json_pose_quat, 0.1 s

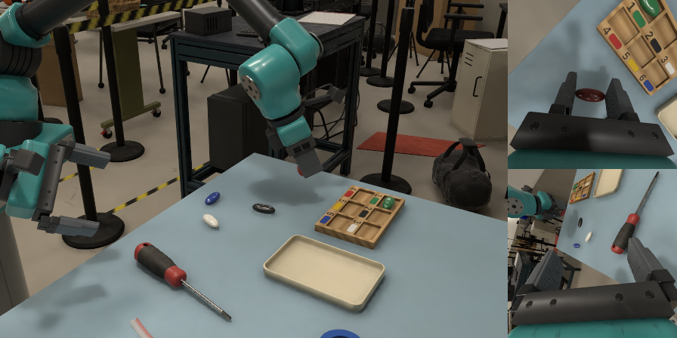R 483 -250 939, 80 45 -39, 15 -78 -60, 94. L 754 56 870, 41 14 -90, 31 -95 0, 44. Camera 834 -810 1289, -19 87 -45, 98 21 0
{"right": {"position": [0.483, -0.250, 0.939], "rotation": [0.318, -0.830, 0.083, -0.450], "gripper": 0.094}, "left": {"position": [0.754, 0.056, 0.870], "rotation": [0.037, -0.963, -0.155, -0.218], "gripper": 0.044}}

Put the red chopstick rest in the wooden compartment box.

{"right": {"position": [0.483, -0.251, 0.939]}, "left": {"position": [0.786, 0.053, 0.870], "rotation": [0.016, -0.972, -0.078, -0.221], "gripper": 0.039}}
